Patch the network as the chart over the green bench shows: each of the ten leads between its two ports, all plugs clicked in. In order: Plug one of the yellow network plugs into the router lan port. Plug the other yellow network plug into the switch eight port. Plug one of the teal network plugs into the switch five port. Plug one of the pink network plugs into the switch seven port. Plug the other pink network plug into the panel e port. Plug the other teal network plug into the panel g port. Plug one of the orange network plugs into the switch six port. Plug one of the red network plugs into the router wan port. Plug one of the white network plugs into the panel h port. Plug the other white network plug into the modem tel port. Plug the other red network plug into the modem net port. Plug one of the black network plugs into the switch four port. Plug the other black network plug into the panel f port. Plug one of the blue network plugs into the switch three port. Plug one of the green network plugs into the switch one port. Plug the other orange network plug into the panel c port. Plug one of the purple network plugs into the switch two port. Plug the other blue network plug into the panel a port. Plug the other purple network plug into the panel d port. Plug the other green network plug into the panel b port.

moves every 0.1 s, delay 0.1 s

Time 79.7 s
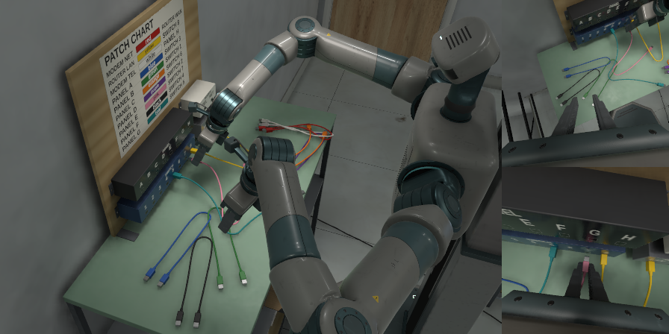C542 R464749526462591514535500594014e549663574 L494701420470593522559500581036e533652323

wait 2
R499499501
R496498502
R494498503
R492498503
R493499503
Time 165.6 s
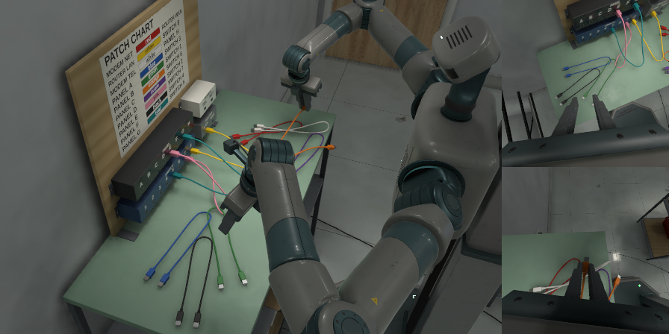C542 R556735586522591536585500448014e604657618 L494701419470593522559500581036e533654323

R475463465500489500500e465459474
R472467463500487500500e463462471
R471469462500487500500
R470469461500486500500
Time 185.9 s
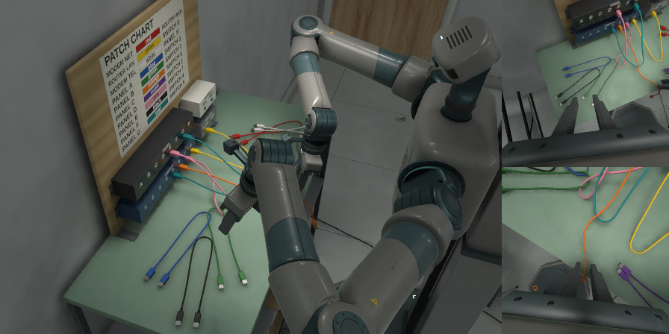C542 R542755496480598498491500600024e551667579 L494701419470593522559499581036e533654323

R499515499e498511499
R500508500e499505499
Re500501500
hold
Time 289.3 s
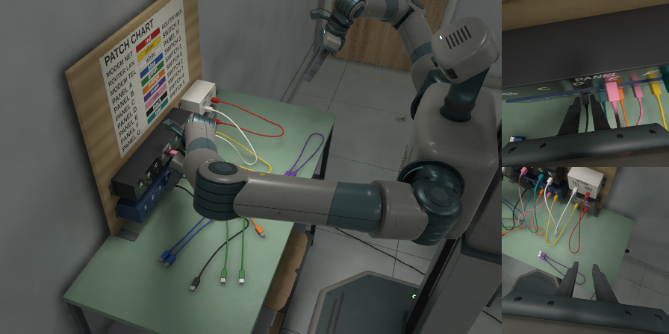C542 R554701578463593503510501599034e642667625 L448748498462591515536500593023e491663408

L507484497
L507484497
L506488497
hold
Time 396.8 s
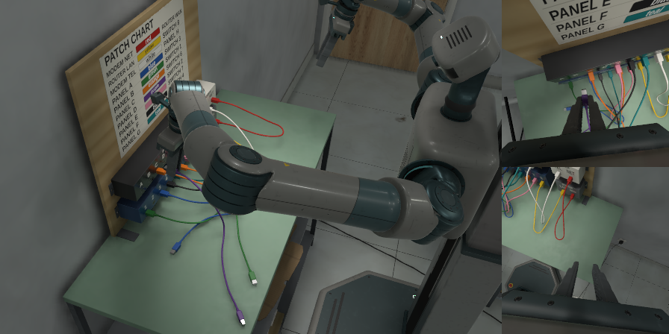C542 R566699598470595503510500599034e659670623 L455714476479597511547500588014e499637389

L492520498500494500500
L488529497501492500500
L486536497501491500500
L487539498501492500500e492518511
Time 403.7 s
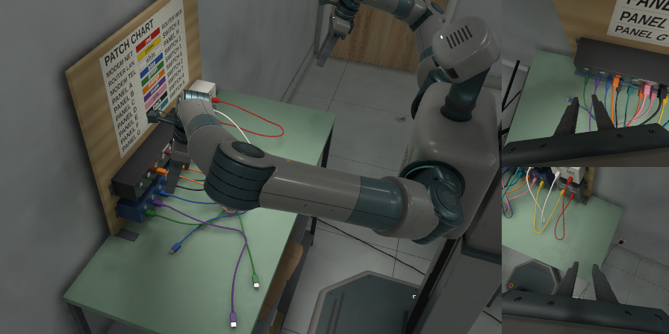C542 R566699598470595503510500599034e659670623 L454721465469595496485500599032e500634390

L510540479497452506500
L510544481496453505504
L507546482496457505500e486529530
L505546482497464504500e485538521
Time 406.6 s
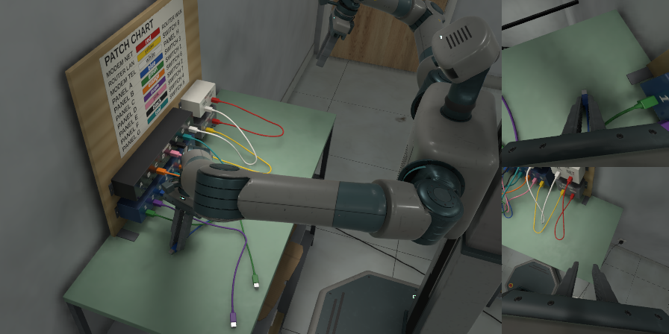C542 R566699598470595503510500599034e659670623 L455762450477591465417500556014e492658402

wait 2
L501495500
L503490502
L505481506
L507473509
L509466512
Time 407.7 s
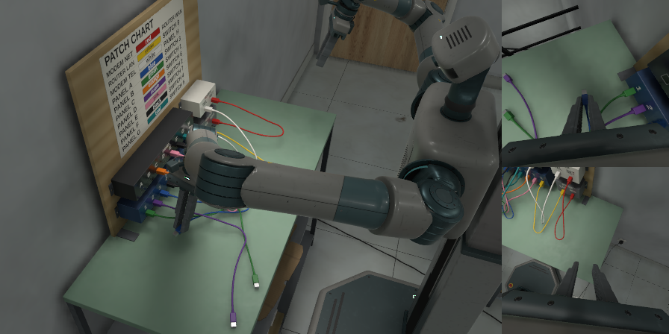C542 R566699598470595503510500599034e659670623 L459745456475591466419500559014e494649403

L502468508500528500500e507479485
L499471505500537500500e508481475
L498473504501542499500e509484467
L497473503501545499500e510486462
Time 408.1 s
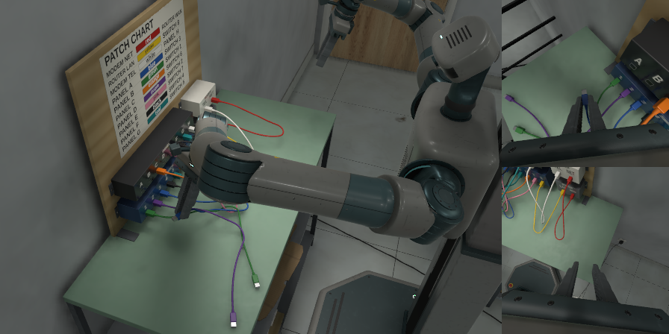C542 R566699598470595503510501599034e659670623 L460736458465591477445500584014e497641396

L496472504501546499500
L496471504500546500500
L496471504500546500500
L494471505500544500500
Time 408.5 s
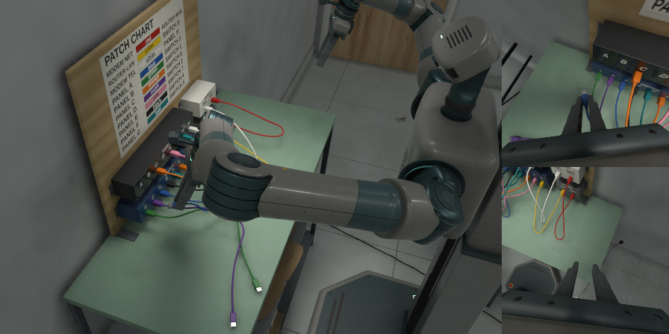C542 R566699598470595503510501599034e659670623 L458727460459591497493500600014e500638382

L491474505500540500500
L484483507501531500500e505503481
L477492509501521500500
L471501510
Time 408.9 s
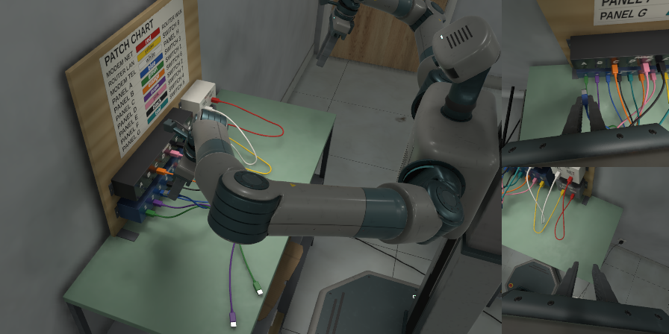C542 R566699598469595503510500599034e659670623 L454721463462591513531499595014e502639374

L469506511500505501500
L473510509500502501500
L478511507
L485509504
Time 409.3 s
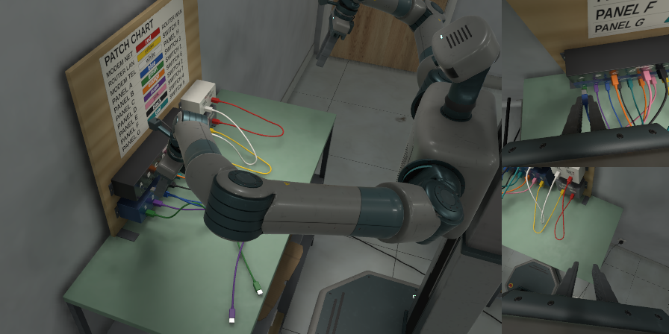C542 R566699598470595503510500599034e659670623 L445724466462591515535500594014e499642378

L491506502
L496503501
hold
L500501499
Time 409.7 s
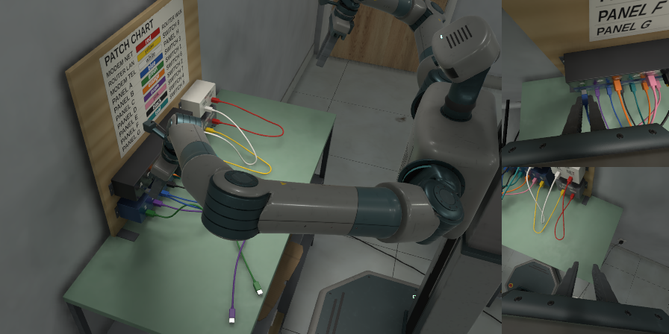C542 R566699598470595503510500599034e659670623 L442726467462591515535499594014e499644380

hold
hold
hold
L498499499
L495499500
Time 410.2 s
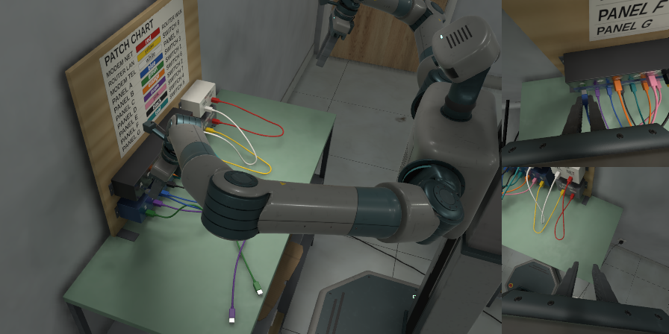C542 R566699598470595503510500599034e659670623 L442726467462591515535500594014e498644380

L493499501
L492499501
L492498501
L493498501
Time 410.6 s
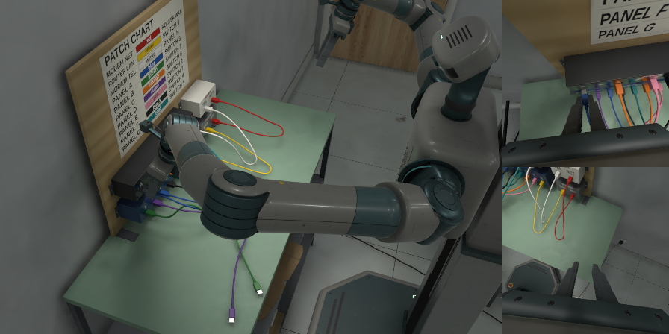C542 R566699598470595503510500599034e659670623 L439726468462591515535499594014e498645381

hold
hold
L498499500500500501500
hold
hold
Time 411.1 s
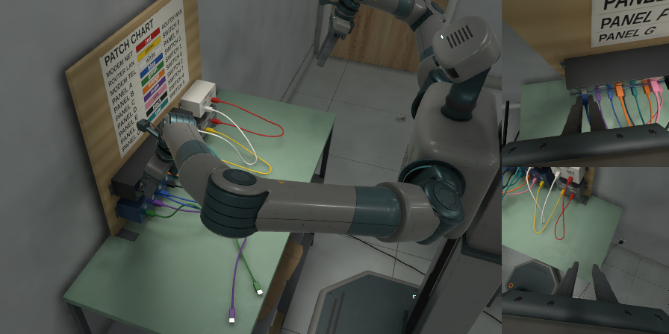C542 R566699598470595503510500599034e659670623 L439726468462591515535500594014e498645382

L497499500
L495499501
L492499502
L491499502
L490499502
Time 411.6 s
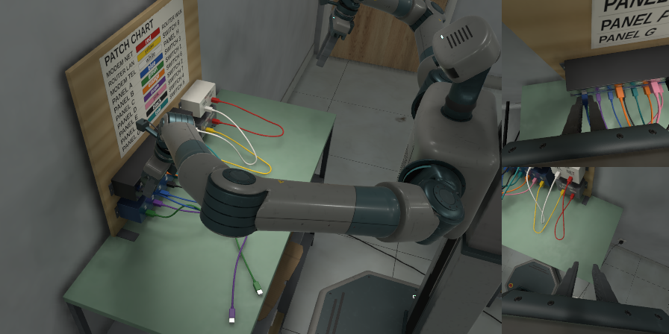C542 R567699598469595503510500599034e659670623 L438726469463592514535500594014e497645383

L489499502
hold
hold
hold
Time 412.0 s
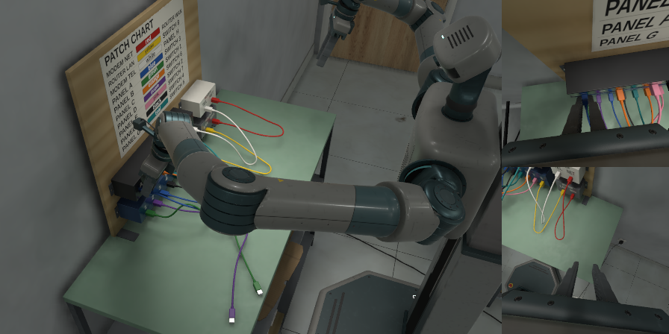C542 R567699598469595503510500599034e659670624 L437726469463592514535500593014e497646384

hold
L497499500
L500499499
L501499498
L502499498501500502510
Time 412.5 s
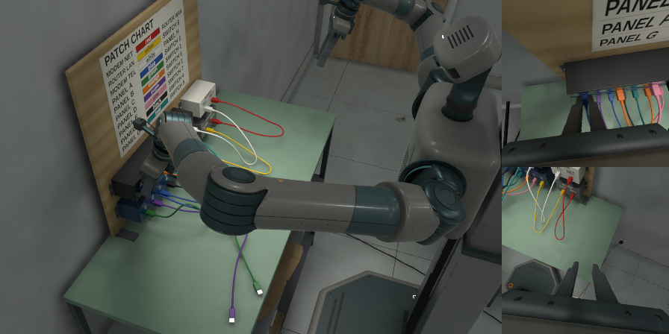C542 R566699598470595503510500599034e659670624 L437726469462592514535500594014e497645384

L502499499501500501509
hold
hold
hold
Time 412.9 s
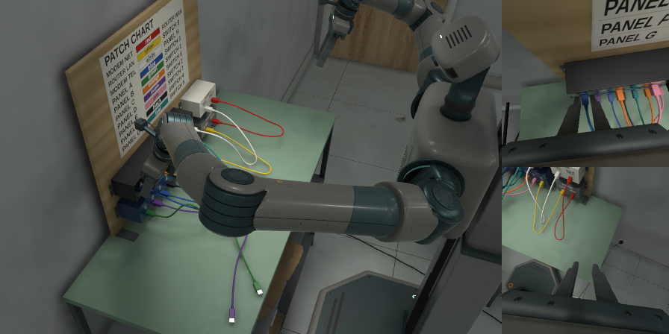C542 R566699598470595503510500599034e659670623 L437726469462591515535499594024e497645383

L503494497
L505489497
L507485496e504489499
L508484497e504489499
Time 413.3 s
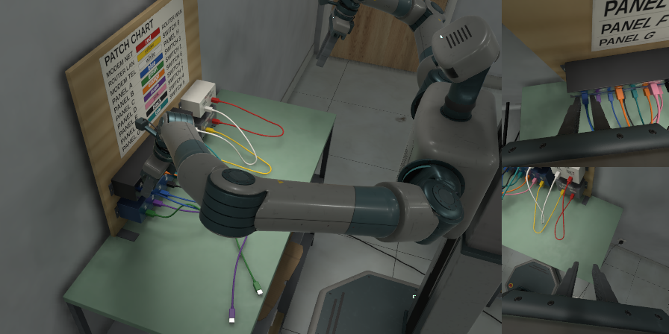C542 R566699598470595503510500599034e659670623 L438724469462591515535499594023e498644382

L506487497
hold
hold
hold
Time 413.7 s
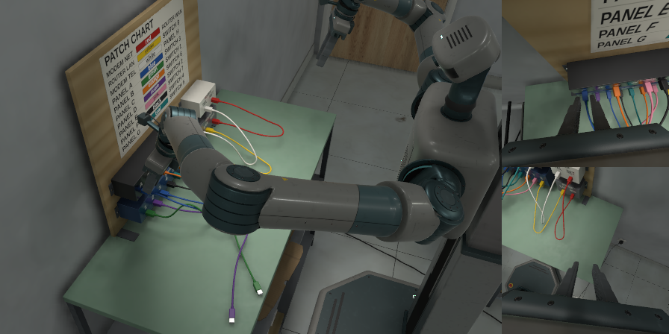C542 R566699598469595503510500599034e659670623 L439720468461591515535499594023e499641381

hold
L504496498500499500500
L508493495500496500500
L518491489500488500500
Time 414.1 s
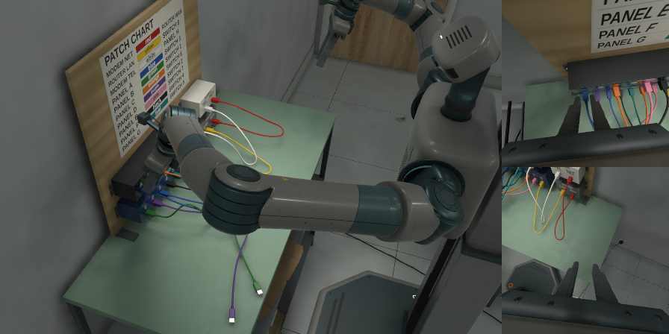C542 R566699598470595503510500599034e659670623 L440719468461591515534499594023e499641381

L528492482500479500503
L539497475500469500500
L547502470500460500500
L551507466499455500500e505483509
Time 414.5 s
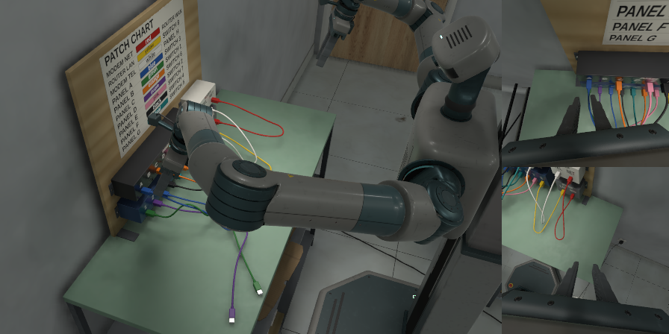C542 R566699598470595503510500599034e659670623 L451718461459591503505499600026e502636379

L553510465499452500503e503484513
L553512464499451500500e501489515
L554514465499451500500e500491515
L554516464499451499500e499496513
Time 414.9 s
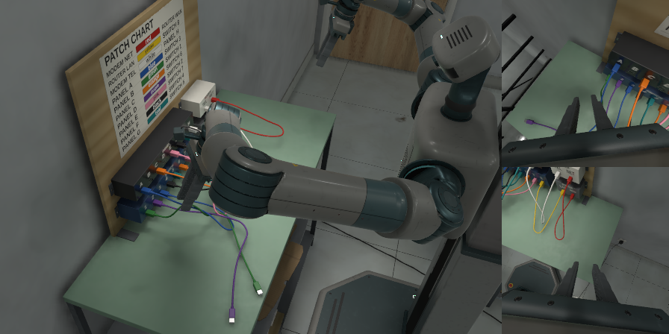C542 R566699598470595503510501599034e659670623 L467722450463591482454499589029e503632383

L554518465499451499503e498498511
L553520465500451499500
L552522466499450500500
L551526466499450499500e492520495
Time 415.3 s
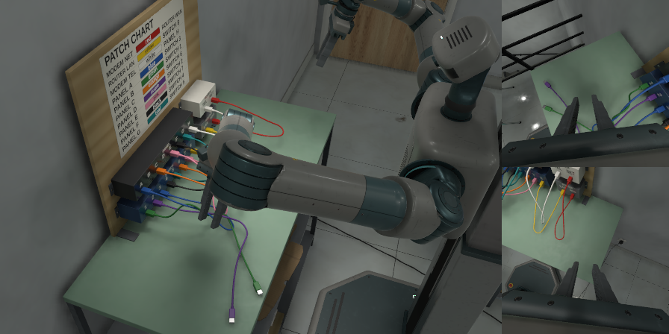C542 R566699598470595503510501599034e659670624 L484728439478591465414499552032e502632385

L549529468499451499503e490530487
L547533469500451499500e491534482
L545536471500453500500
L543537472500457500500e496537473
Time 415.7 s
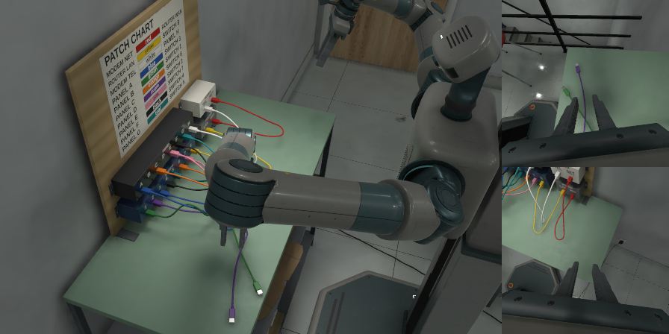C542 R566699598470595503510500599034e659670624 L498739429500591459400499500035e500641380

L540537475499463500500e497539470
L531530480500473499500
L522522486500482499500
L513513491
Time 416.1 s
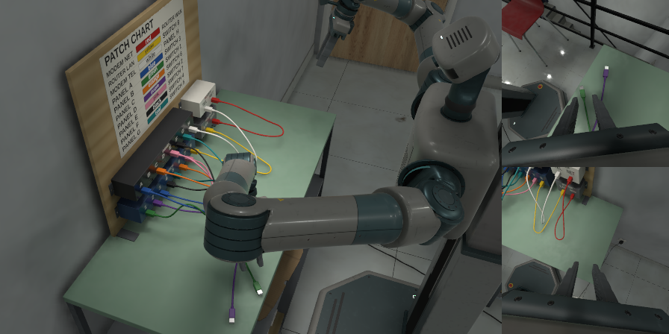C542 R566699598470595503510500599034e659670623 L509749422514591461406500466035e499651372

L507506495500496500500
hold
hold
L501500499
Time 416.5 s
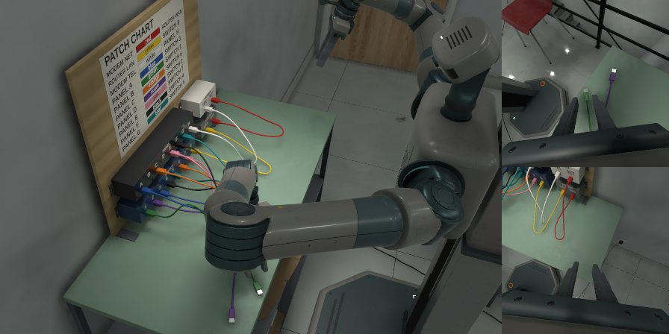C542 R566699598470595503510500599034e659670624 L511751421516591461407500463035e499653370

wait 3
L498496496500501500500
L495491492500504500500
L490484483500509500500
L484479475500514500500
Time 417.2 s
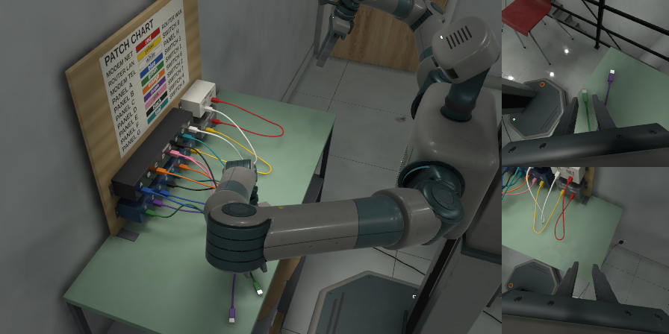C542 R566699598470595503510500599034e659670624 L509749419514591460406500466035e500652368

L478482465500519500500
L474491459500521500500e517499466
L473504458500521500500e516509465
L475515462500519500500e513522467
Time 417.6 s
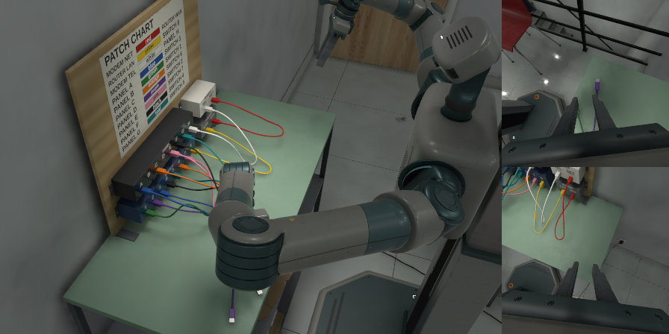C542 R566699598469595503510500599034e659670623 L501745408506591459401500487035e505651357

L481518471499515501500e508524476
L488515480499510501500
L493509489
L497505495
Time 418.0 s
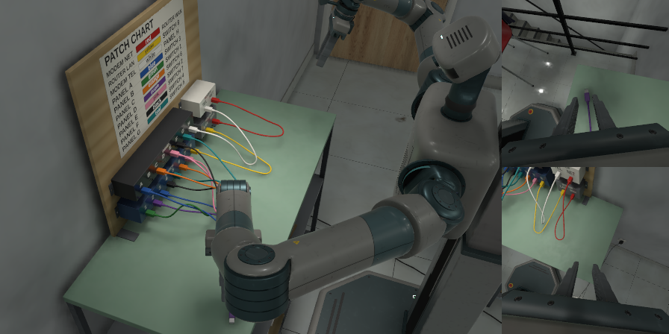C542 R566699598470595503510500599034e659670623 L496750400500591458400500501035e508657350

hold
hold
hold
hold
L501503500
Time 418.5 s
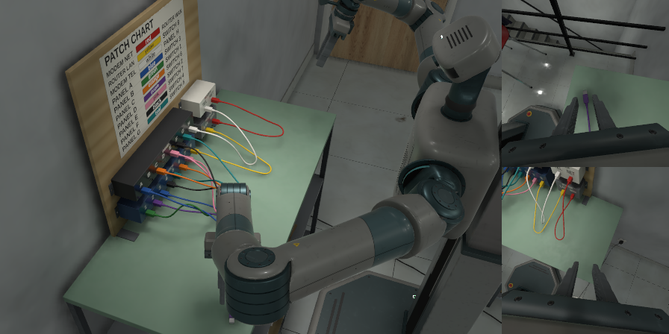C542 R566699598470595503510500599034e659670623 L495751400499591458400500501035e508658350

L501508501501501500497
L500516501
L500522500
L500523497500501500500
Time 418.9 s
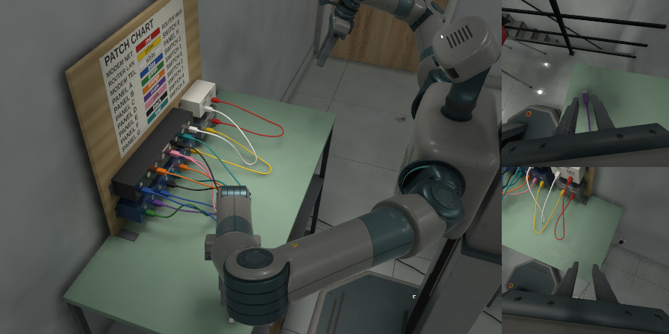C542 R566699598470595503510500599034e659670623 L495755400499591458400500502032e507660351

L501521495e498516499
L501516494e500517497
L501510495e502517493
L500505497e501511496
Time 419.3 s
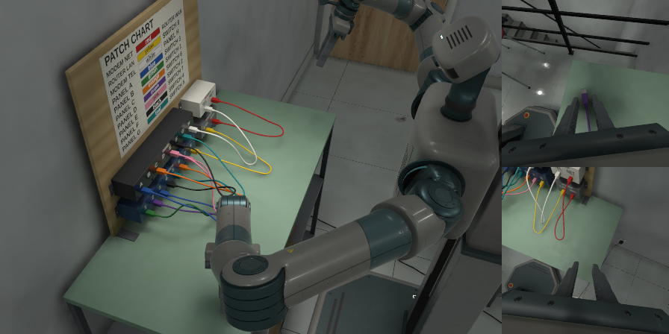C542 R566699598470595503510500599034e659670624 L495761399499591458400500503032e507665350

L500502498
hold
hold
hold
L501499500500500500468
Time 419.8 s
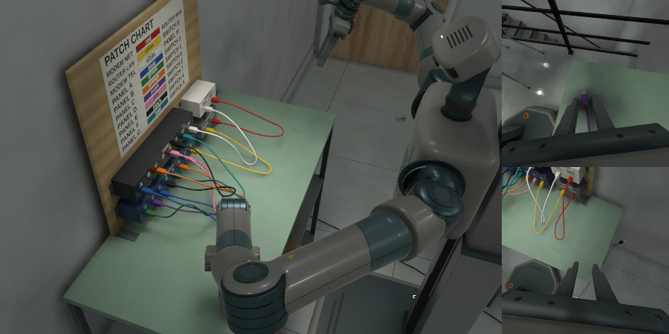C542 R566699598470595503510500599034e659670623 L495762398499591458400500503032e507666349

hold
hold
hold
hold
hold
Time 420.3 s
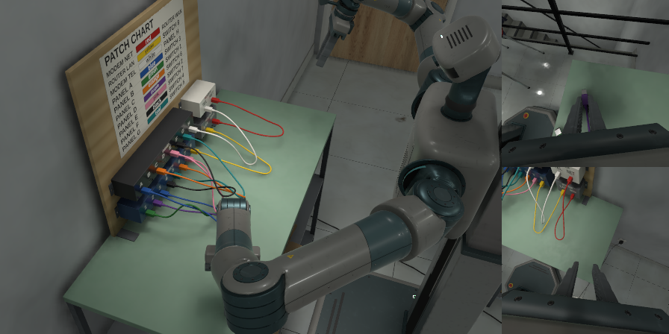C542 R566699598470595503510500599034e659670623 L495762398499591458400500503014e507666349

L500496500
L500491502
L500482506500502500500
L499472509500504500500
L497461510500507500500
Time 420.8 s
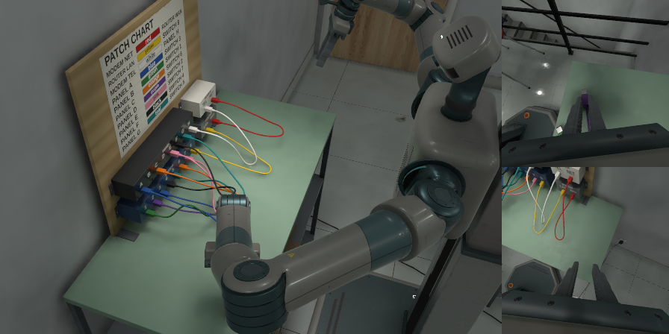C542 R566699598470595503510500599034e659670623 L495757400498591458400500504014e507664350

L494453511500511500500e502475504
L492451516500517500500e500472509
L491453522500522500500e498472513
L490460532500529500500e494473520
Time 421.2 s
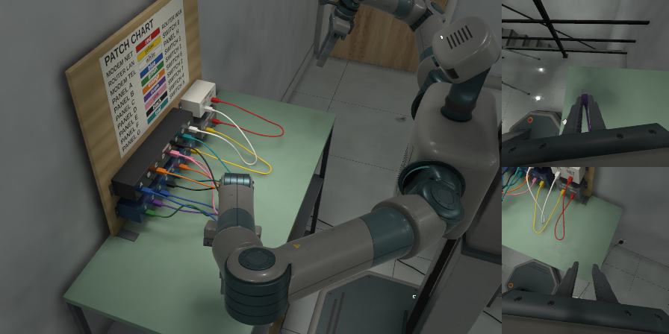C542 R566698598470595503510500599034e659670623 L493742405491591460402500521014e507656352

L490466540500535500500
L489470546500539500500
L490472549500541500500
L492471548500539500500
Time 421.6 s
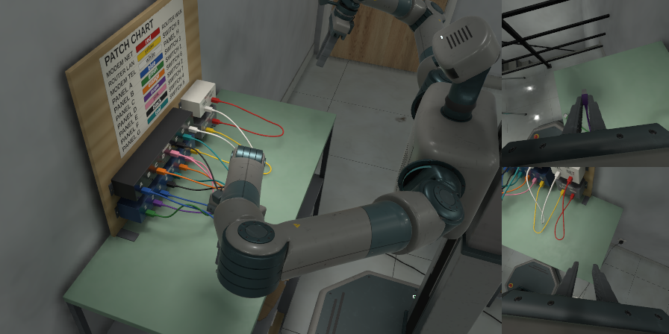C542 R566699598470595503510500599034e659670624 L489732419476591466419500558014e505649360

L495468545500535500500
L498466542500529500500
L499466541500525500500e498477522
L494474545501525500500e497481525
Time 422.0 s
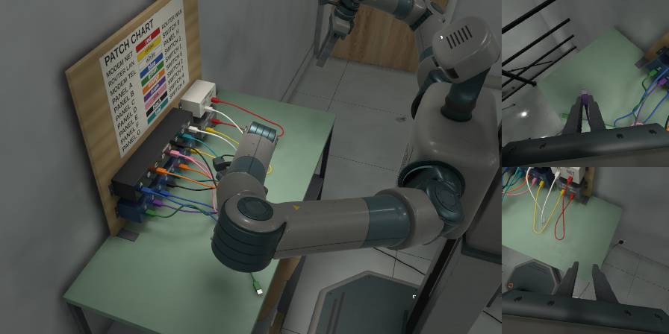C542 R566699598470595503510500599034e659670624 L488722434466591476444500583014e504642367

L487483551501527500500
L481492556501530500500
L477496560501532500500
L475498561501534500500
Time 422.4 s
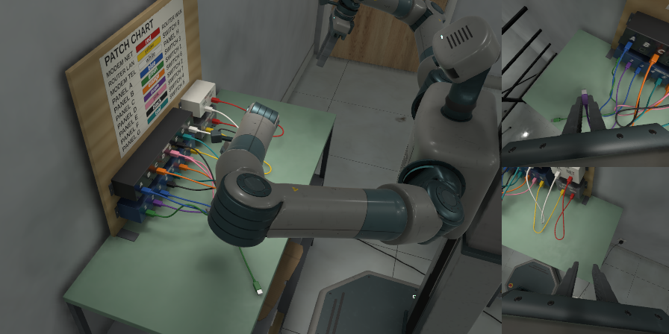C542 R566699598470595503510500599034e659670624 L483718451461591488473500596014e501639376

L475498562501534500500
L475499562501534500500e490507528
L475499562501533500500e491506529
L475499561501531501500
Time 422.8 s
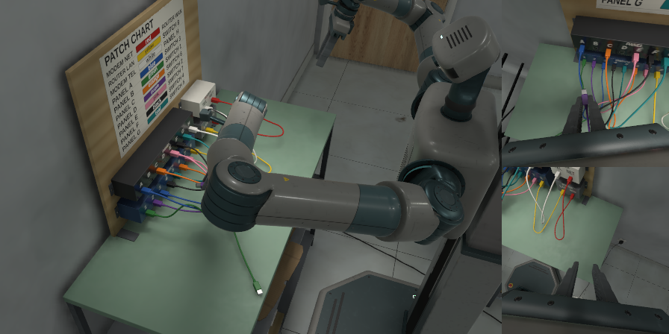C542 R566699598470595503510500599034e659670624 L475717472460592503510501599014e498641386

L474500559501526501500
L471503551501519501500
L468506541
L466511529
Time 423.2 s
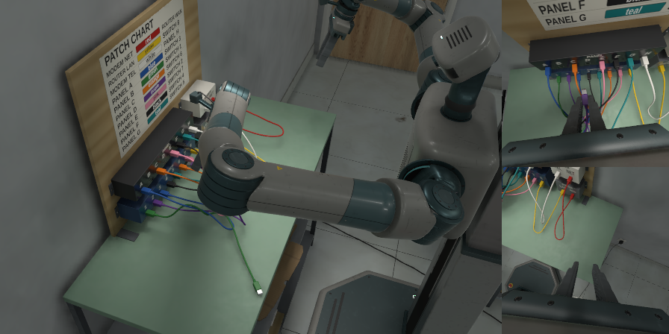C542 R566699598470595503510500599034e659670624 L467718490462592513534501594014e496644396

L465513519501502501500
L469515512
L475515508
L483512505
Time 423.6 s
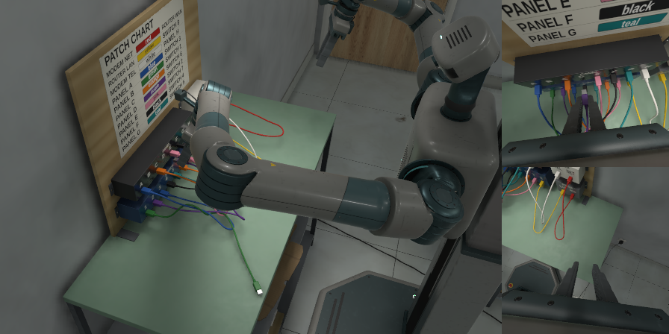C542 R566699598470595503510500599034e659670624 L457723496462592514536500593014e494649402

L490508502
L495505500
hold
L499500499
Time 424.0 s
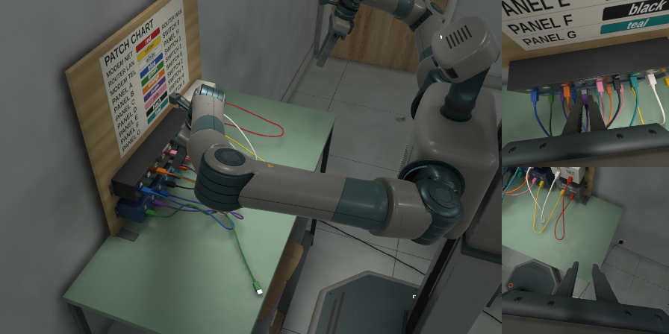C542 R566699598470595503510500599034e659670623 L454726496462591514536500593014e493651403

hold
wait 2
L498499500
L495499501
L493499501
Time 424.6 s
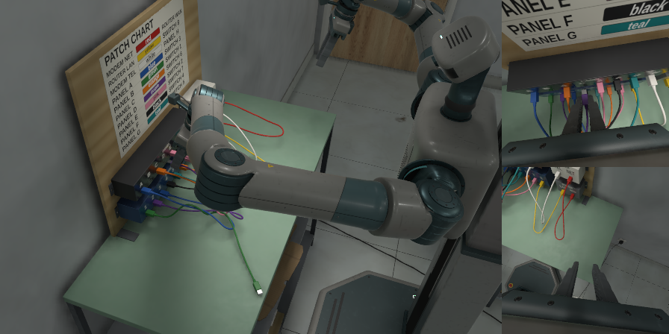C542 R566699598470595503510500599034e659670623 L453726497462591514535500594014e493651404

L492499502
L492499502
L493499501
hold
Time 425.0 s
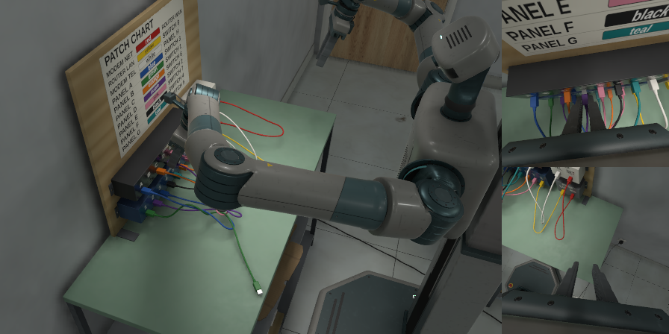C542 R566699598470595503510500599034e659670624 L450726498462591514535500594014e493652405

L497498500
hold
hold
hold
